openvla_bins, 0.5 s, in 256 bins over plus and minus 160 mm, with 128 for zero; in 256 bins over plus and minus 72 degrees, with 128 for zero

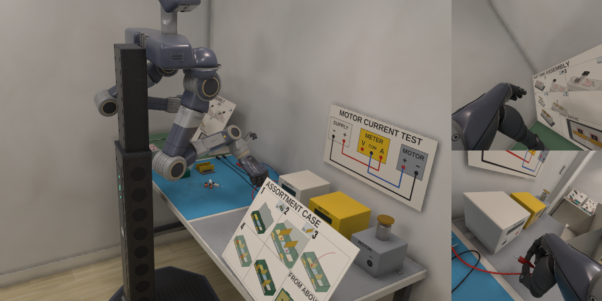R 137 145 1605, 13 89 44, 71 22 -66, 0, tips 18 35 106, 19 55 109, 7 44 63, -10 43 56, -22 42 51. L -204 -208 2096, 11 49 87, -6 87 -48, 96, tips 15 12 123, 21 -106 124, 4 -106 125, -13 -107 122, -28 -104 102. Base. Camera 811, 4 -93 -36

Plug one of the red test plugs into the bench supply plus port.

145 196 74 125 150 151 1 128 128 128 128 128 128 128 128 128 128 128 128 128 128 128 128 128 128 128 128 128 255 128 128 128 128 128 128 128 128 128 128 128 128 128 128 128 128 128 128
